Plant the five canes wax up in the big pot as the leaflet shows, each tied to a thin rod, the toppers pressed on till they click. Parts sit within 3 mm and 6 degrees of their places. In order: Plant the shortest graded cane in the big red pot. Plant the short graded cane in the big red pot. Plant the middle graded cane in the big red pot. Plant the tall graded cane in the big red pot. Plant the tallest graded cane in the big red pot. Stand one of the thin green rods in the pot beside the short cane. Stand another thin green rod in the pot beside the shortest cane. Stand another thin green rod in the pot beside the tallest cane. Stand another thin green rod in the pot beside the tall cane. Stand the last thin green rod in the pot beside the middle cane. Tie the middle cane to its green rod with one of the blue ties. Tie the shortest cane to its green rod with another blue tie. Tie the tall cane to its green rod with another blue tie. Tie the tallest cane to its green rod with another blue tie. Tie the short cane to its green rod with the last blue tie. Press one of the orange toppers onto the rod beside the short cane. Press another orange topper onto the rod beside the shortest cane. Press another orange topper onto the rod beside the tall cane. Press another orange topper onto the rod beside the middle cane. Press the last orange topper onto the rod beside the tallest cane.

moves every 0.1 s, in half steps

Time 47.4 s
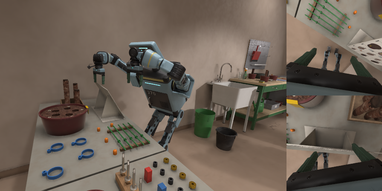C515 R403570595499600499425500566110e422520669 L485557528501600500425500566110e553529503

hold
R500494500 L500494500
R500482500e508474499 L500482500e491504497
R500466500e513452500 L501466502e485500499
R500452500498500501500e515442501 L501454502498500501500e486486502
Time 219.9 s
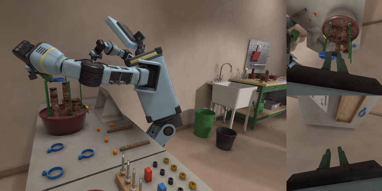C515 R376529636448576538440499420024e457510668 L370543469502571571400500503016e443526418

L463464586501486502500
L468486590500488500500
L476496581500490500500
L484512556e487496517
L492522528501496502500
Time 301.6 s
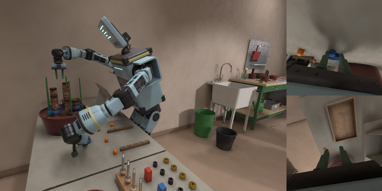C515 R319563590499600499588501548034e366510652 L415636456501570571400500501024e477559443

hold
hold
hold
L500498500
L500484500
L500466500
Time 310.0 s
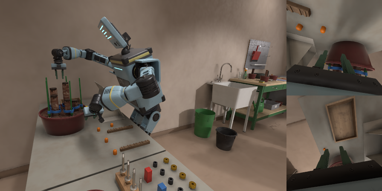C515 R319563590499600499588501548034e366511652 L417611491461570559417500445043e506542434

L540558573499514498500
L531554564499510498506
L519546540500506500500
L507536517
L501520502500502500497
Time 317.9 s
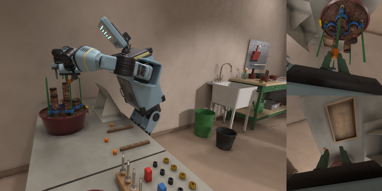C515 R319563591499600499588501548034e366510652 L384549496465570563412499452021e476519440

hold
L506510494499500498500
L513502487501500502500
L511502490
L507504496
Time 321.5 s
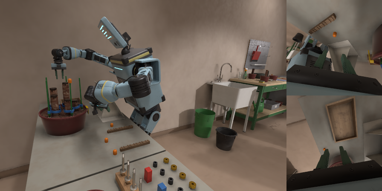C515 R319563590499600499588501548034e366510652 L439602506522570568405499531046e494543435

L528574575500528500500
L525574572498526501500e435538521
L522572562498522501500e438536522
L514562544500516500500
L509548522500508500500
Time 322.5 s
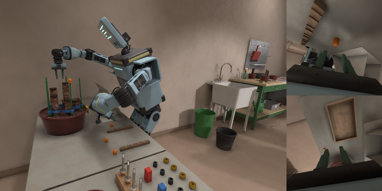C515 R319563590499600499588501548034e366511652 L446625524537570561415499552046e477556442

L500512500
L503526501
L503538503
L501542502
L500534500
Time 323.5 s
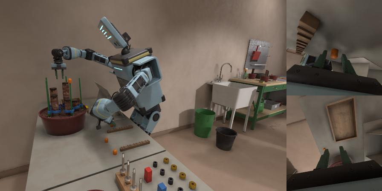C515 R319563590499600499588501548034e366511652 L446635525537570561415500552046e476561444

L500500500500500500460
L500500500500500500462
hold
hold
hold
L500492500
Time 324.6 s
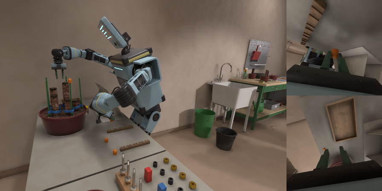C515 R319563590499600499588501548034e366510652 L446624525537570561415499552021e477555442

L500476500
hold
L500498500
hold
hold
L490482503500496500500
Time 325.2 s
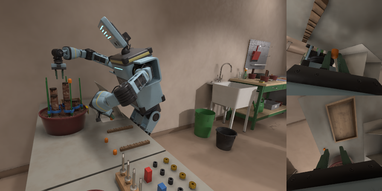C515 R319563590499600499588501548034e366510652 L446622524537570561414500552021e478554441

L478462505500494500500
L466438505500490500500
L456422508500486500500
L452412507500484500500e486456496
L451410510500484500500e484452497
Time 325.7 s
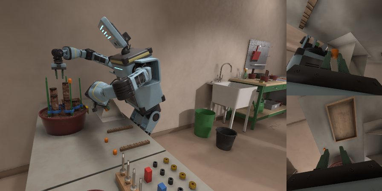C515 R319563590499600499588501548034e366510652 L436603526529571564409500541021e476546440

L451408510500484500500e484458501
L450410508502484499500e484460503
L450410508502482499500e484458503
L448410508500482500500e483456506
L448410508500484500500e480456509
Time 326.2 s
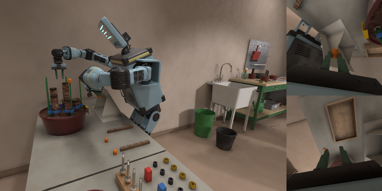C515 R319563590499600499588501548034e366510652 L424581528520571568404500528021e471535441

L450410508500484500500e478456511
L450412508500484500500e480458511
L450408508501482502500e483454512
L450410508500482500500e482454514
L450412508500484500500e480456517
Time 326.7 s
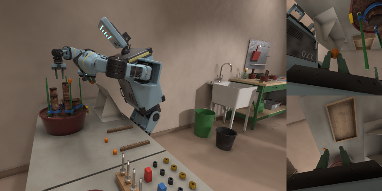C515 R319563590499600499588501548034e366510652 L409554531508571570401500511021e466522444

L454418507500486500500e479458519
L460432507500488500500e483462518
L472462505500490500500
L482488502501494502500
hold
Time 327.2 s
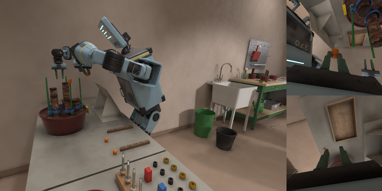C515 R319563590499600499588501548034e366510652 L401543532502571570400500503021e462515448

hold
L500500500
hold
L498500501
L484502497
L470502491
L456504487
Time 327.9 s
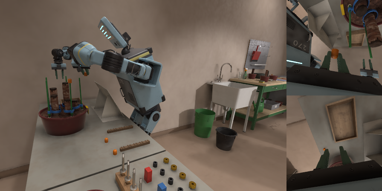C515 R319563590499600499588501548034e366510652 L398543531502571571400500503021e460515449

L450504487
L456502489
L470502493
L486508496
L496512499
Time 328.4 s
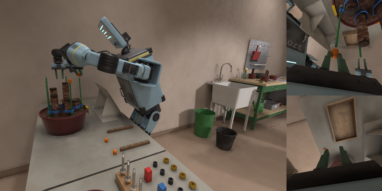C515 R319563590499600499588501548034e366510652 L388544529502571571400500503021e454517453

L500516500
L500516500
L500516500
L500512500
L500508500
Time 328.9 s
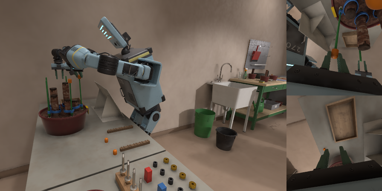C515 R319563590499600499588501548034e366510652 L388548529502571571400500503021e454519453

hold
hold
hold
L500506500
L500512500
L502518499
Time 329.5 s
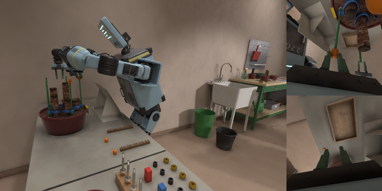C515 R319563590499600499588501548034e366510652 L388549529502571571400500503021e454520452

L502518499e505502496
hold
L500516500
L508508504496498501500
L516500510495496504500
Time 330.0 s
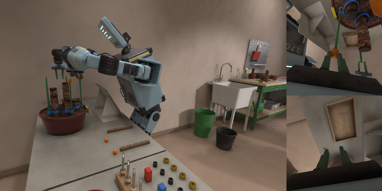C515 R319563591499600499588501548034e366510652 L388549529501570571400499503021e455519452

L513500508497496503500
L508502506
L501508502
L498516501
L493516498499500498500
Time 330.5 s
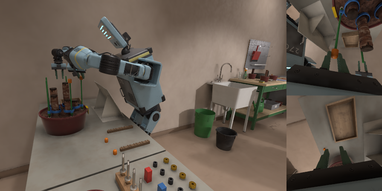C515 R319563590499600499588501548034e366510652 L390550530498571570400497500021e456519451

L490516495
L492516496499500498500
L496516499499500498500
hold
hold
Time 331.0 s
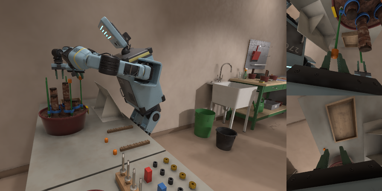C515 R319563591499600499588501548034e366510652 L389550530499571571400499500021e455519451

L500516500497500499525
hold
hold
hold
R500502500500502500504 L500496500
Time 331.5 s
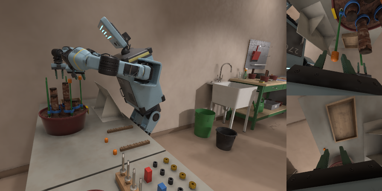C515 R319563590499600499588501548034e366510652 L389552530500571570400499500046e455520451

R497514490497506499500 L500478494
R496528480495514497500 L499458484
R493544466491522497500 L502446461492502501500
R490558457488530495500 L509446443481506500500
R487566452488534495500 L515462428471508501500e518452503
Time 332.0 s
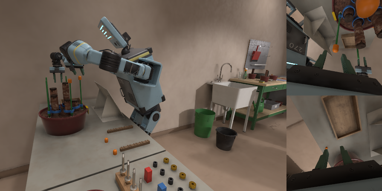C515 R317572584501600493594501533038e364514648 L390541522501576565400499502046e457514452

R487566452486534496504 L518486420466510500500e520456502
R487564452484534497500 L519496416465512501500
R487564452485534499500 L519496416463512502500
R487564452485534501500 L519496416461512502500
R487566452485534501500e491528473 L519496416461512504500
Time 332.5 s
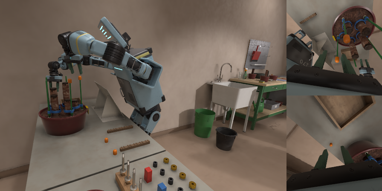C515 R314589571500598480600501502042e361523642 L394538500504593537401499513046e462505452

R485564452485532501500e493528471 L517496417463512503500
R485564452486532502505 L517494415464512505500
R483566455487534504500 L515494415462510506500
R483566453485534505500 L517492415462510506500e530480495
R483564453485534505500 L516492419465512507500e534480493
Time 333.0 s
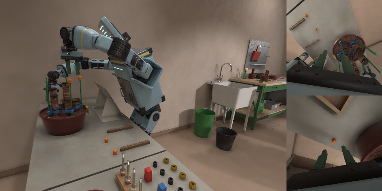C515 R309606558490594468596500471047e359532634 L398537477501600504403500523046e469499450

R483564455487534506500 L515490417463512508500
R485562459489530506500 L515490415463512510500
R487562466491526505500 L515490415463510510500
R491552480493516504500 L515490417465510509500
R497538490 L515488417464512512500
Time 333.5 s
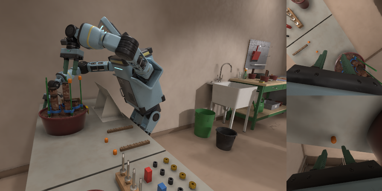C515 R305623548478591464586500448047e359541625 L402534455491595472406501534046e479498446

R499520498 L513488418464512514500
R500506500 L514488420466510513500
L514488426468510512500e544506488
L512488433470510512500
L509490449478508509500
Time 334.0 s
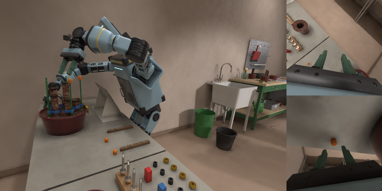C515 R305625548477590463586500448047e360543624 L405531434475581447410501543046e492500442

L504494467487504506500
L501496485492502502500
hold
L500500500
hold
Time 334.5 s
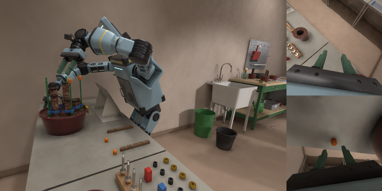C515 R305625548477590463586500448047e360543624 L406530430472577442411501545046e495502441

hold
hold
R499512498
R500526494
R500538494
R501542496
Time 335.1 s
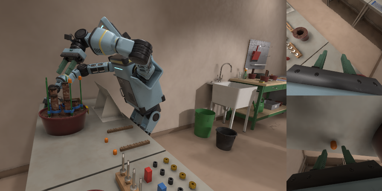C515 R305631547478590463586500448047e360546622 L406530430472577442411501545046e495502441

R500536500
R500524500
R500512500
hold
hold
R500500500500500500460
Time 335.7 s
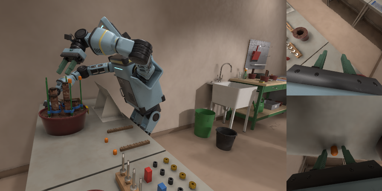C515 R305636547478590463586500448047e361550620 L406530430472577442411501545046e495502441

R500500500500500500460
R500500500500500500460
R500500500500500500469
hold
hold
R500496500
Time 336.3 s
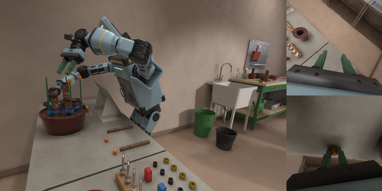C515 R305636547477590463586500448021e361550620 L406530430472577442411501545046e495502441

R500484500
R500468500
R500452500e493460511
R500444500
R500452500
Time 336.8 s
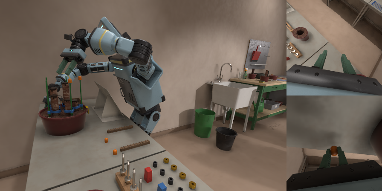C515 R305626547477590463586500448021e360543622 L406530430472577442411501545046e495502441

R500468500
R500484500
hold
hold
hold
R506480494500496500500
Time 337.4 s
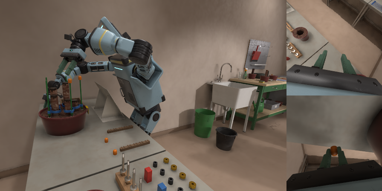C515 R305622547478590463586500448021e359540624 L406530430472577442411501545046e495502441

R517456486500492500500
R525428479500488500500
R534410474500484500500
R537400471500482500500
R537398471500482500500
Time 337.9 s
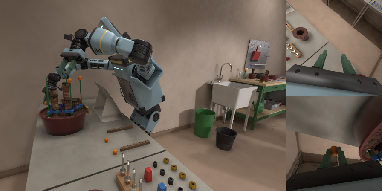C515 R311605542481590461590501457021e359529627 L406530430472577442411501545046e495502441

R537400471502482499500
R537398471501480497500e507448496
R538398469499480498500
R536398469500482500500
R537400471500482500500
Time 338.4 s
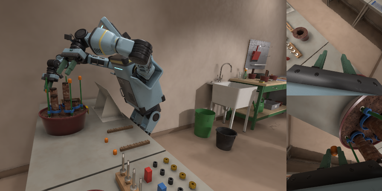C515 R322575534488590458597501475021e361517626 L406530430472577442411501545046e495502441

R537398471500480500500
R535398472500480500500
R535400472500482500500
R535406472500484500500
R531420478500486500500
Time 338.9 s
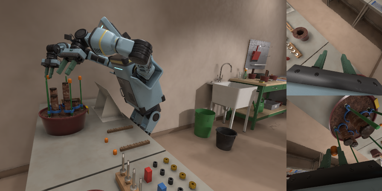C515 R332548526495590457600501492021e364506621 L406530430472577442411501545046e495502441

R522450482499488498500e510478480
R513482489499492498500e506486487
Re503494495
hold
R500498500
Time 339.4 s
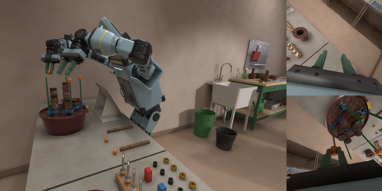C515 R335542524499590457600500498021e365503618 L406530430472577442411501545046e495502441

hold
hold
hold
hold
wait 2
R501504479
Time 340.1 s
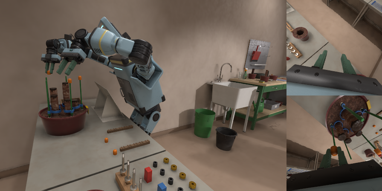C515 R335542524499590457600500498021e365503618 L406530430472577442411501545046e495502441

R501506458
R501506451
R500506460
R500510479
R500512494
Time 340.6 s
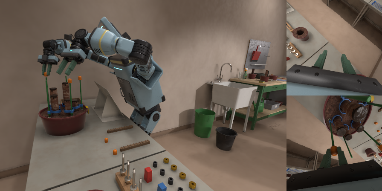C515 R335544514499590457600500498021e367505608 L406530430472577442411501545046e495502441

R500514500
R500516500
R500516500
R500514500
hold
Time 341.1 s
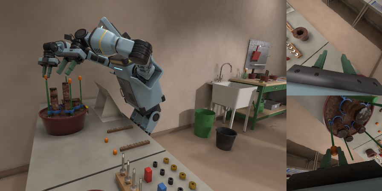C515 R335548514499590457600500498021e366506608 L406530430472577442411501545046e495502441

hold
hold
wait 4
R500506500
R500512500
R501516502
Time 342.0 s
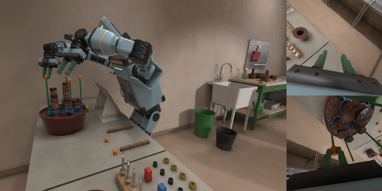C515 R335549514499590457600500498021e366507609 L406530430472577442411501545046e495502441

R501516502
R500518500
R497516499
R490508501503500497500
R482500502503500495500
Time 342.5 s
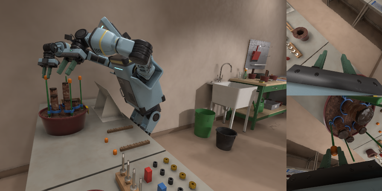C515 R334549515499590457600500498021e365508609 L406530430472577442411501545046e495502441

R484498501501500496500
R492500501
R500508500
R502514499
R506516498501500502500
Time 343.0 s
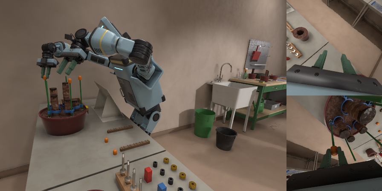C515 R333549515500590456600499498021e365508608 L406530430472577442411501545046e495502441

R510516499
R508516499
hold
hold
hold
R499516498502500499525
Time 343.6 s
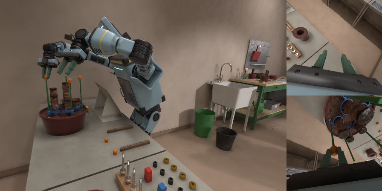C515 R334549514499590456600500498021e365508609 L406530430472577442411501545046e495502441

hold
hold
hold
R503488503 L506508504504500499500
R502470506 L509528510511500496500
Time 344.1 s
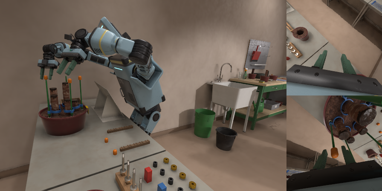C515 R334550514499590457600500498046e365508608 L406530430472577443411501545046e495502441

R497448518 L519550519520500491500
R496434539 L528572529527502487500
R496440564 L534584535532502483500
R494460586 L535586537534502483500e518524490
R492478599 L536586539534502483500
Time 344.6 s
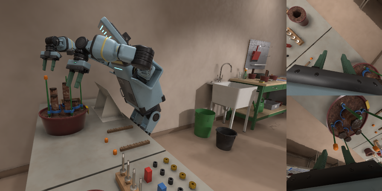C515 R334537527499590457600500498046e366502620 L414549437482592464411501546046e498509438

R490482606 L536586539536502482500
R492484606e505496593 L535586537536502482500
R491482604 L537584536536502482500
R492484599 L538584538534502483500
R492486593 L538584538534502483500
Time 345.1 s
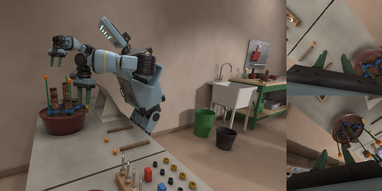C515 R332532553499590456600500498046e367502645 L423569447497600493412501548046e501518436

R495488575 L536582539534502483500
R496492552 L537580536536502482500e499528496
R497494528 L537580536536502482500
R499498511 L536580534534502483500
L537582536534502481500
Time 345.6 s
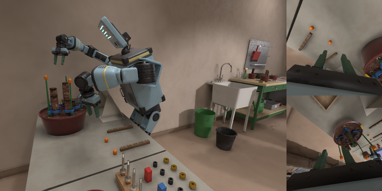C515 R331530568499590456600500498046e369504654 L434594458515595527413500550046e501527434

L535578537534502481500
L537576536534502481500
L536576534532502483500
L534576533531502484500e478540503
L531574530529502484500e472538505
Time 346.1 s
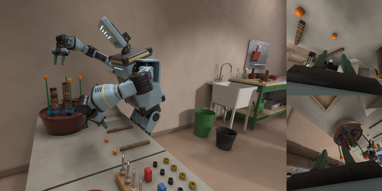C515 R331530568499590457600500498046e369504654 L444614467532578554414500551046e496538435

L524564522521502487500
L512550511510502493500
L503530503
hold
hold
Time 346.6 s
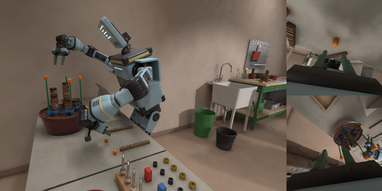C515 R331530568499590457600500498046e369504654 L447625470537570561415500552046e492545436

L500500500
hold
L500508500
L504518501
L504532501
